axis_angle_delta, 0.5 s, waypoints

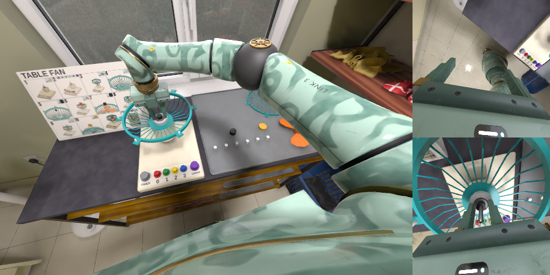R 549 30 181, 1 1 -100, -4 -100 -1, 30. L 305 417 386, 0 -1 -100, 28 -96 0, 110. Base. Head -18 55. Camera 145 -23 556, 55 -18 -82, -32 -95 0

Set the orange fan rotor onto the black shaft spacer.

right position: -0.2 -0.8 4.2; rotation: 0.00 0.01 1.00 1.9
base: 0.0 0.0 0.0
